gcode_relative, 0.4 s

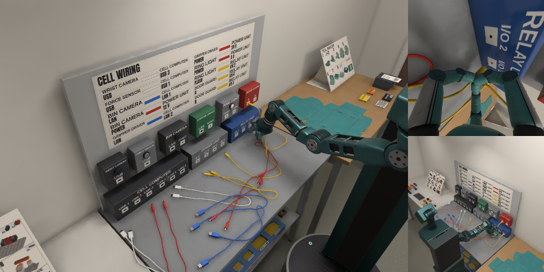R -80 -665 39, -36 -60 -71, -63 -41 66, 0, tips 0 -11 137, 3 2 134, -9 5 139. Base. Camera 1056 5 976, -58 -54 -61, -69 72 1

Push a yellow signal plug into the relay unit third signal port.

G91 G1 X-0.5 Y6.3 Z0.1 A0.3 B0.1 C-0.1 S0.0
M100 (thumb) 0.0 -2.6 3.1
M100 (index) 3.4 2.1 4.0
M100 (middle) -3.8 2.5 4.2
